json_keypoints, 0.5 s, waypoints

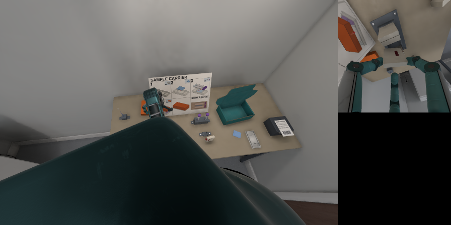R 138 486 945, -34 9 -94, -89 -34 29, 45, tips 0 -35 152, 31 18 153, -18 10 148. Base. Head 64 60. Camera 59 60 1690, 22 45 -87, 90 -44 0
{"arm": {"points": [179.2, 475.0, 1057.1, 167.2, 497.1, 935.3, 109.3, 474.9, 954.3], "thumb": [0.0, -35.4, 152.2], "index": [31.0, 17.9, 152.5], "middle": [-18.1, 10.4, 148.3]}, "base": [0.0, 0.0, 0.000], "head": [1.118, 1.047]}

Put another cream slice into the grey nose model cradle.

{"arm": {"points": [159.1, 480.1, 1052.2, 154.1, 489.5, 930.1, 115.5, 459.2, 939.6], "thumb": [0.0, -24.2, 148.8], "index": [17.9, 7.8, 148.4], "middle": [-18.2, 10.4, 147.8]}, "base": [0.4, 0.0, 0.000]}
